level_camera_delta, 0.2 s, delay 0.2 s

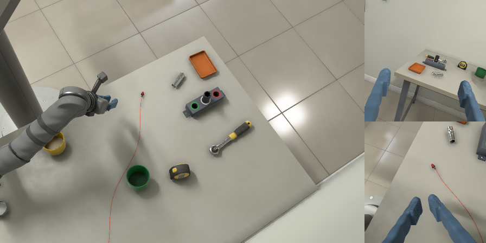R -113 1375 650, 37 83 42, 87 -15 -47, 13. L -40 1345 1144, 70 7 -71, -71 -11 -70, 124. Camera 1495, 9 92 39, 99 -10 0

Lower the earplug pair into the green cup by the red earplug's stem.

R549527539467484515500 L500500500
